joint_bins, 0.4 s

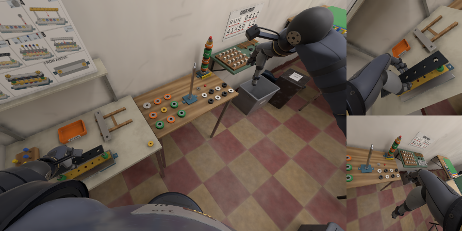R joints 66 38 -46 103 -133 97 -136, 600 -197 1188, 0 0 -100, 100 0 0, 96, tips 15 -12 123, 21 106 124, 4 106 125, -13 107 122, -28 104 102. L joints -53 18 36 140 16 -65 39, 223 450 938, 0 0 -100, -73 -68 0, 30, tips 15 -22 124, 25 -67 126, 7 -68 125, -10 -43 56, -22 -42 51. Torso joints 820. Base. Camera 121 14 1521, 57 10 -82, 18 -98 0

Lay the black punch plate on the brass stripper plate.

128 128 128 128 128 128 128 255 128 128 128 128 128 128 128 128 128 128 128 128 128 128 128 131 127 125 125 125 128 128 41 128 127 128 127 129 128 128 128 128 128 128 128 128 128 128 128 128 128 128
